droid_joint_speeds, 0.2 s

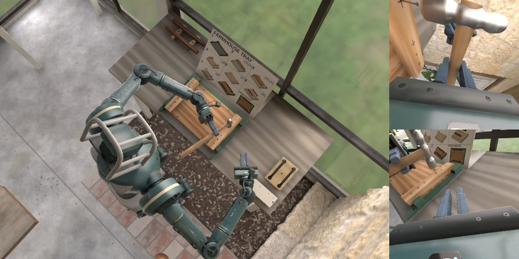R joints 2 60 -13 104 -59 39 -69, 483 -259 86, 56 77 -31, 81 -59 0, 13. L joints 70 27 -96 85 -2 41 -24, 439 -93 130, -17 -98 -4, -3 -4 100, 23. Torso joints 405. Base. Camera 164 -442 1744, 12 26 -96, 80 -60 -6

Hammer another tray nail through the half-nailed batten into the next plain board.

[-0.86, 0.25, 0.68, 0.06, 0.28, -0.38, -0.09, 0.88, 0.06, -0.01, -0.01, -0.02, 0.11, 0.04, -0.19, 0.99, -0.001, 0.002, -0.001, 0.00]
